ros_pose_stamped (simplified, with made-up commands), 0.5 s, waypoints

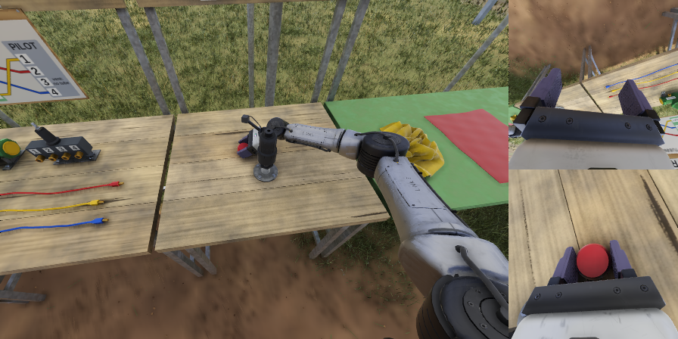R 667 -350 25, 52 60 -61, 76 -66 0, 51. L 380 441 385, 5 -2 -100, 90 43 4, 94. Base. Head -39 53. Camera 218 -47 590, 47 -38 -79, -63 -78 0
right_pose: {position: {x: 0.6673, y: -0.3504, z: 0.0248}, orientation: {x: -0.816, y: -0.373, z: -0.401, w: 0.183}}
right_gripper: {position: 0.0514}
left_pose: {position: {x: 0.3800, y: 0.4413, z: 0.3852}, orientation: {x: 0.535, y: 0.844, z: 0.005, w: 0.027}}
left_gripper: {position: 0.0940}
base: {forward: 0.0000, left: 0.0000, turn_left: 0.000}
head: {pan: -0.680, tilt: 0.918}

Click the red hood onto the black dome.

right_pose: {position: {x: 0.6679, y: -0.3501, z: 0.0431}, orientation: {x: -0.817, y: -0.373, z: -0.401, w: 0.183}}
right_gripper: {position: 0.0405}
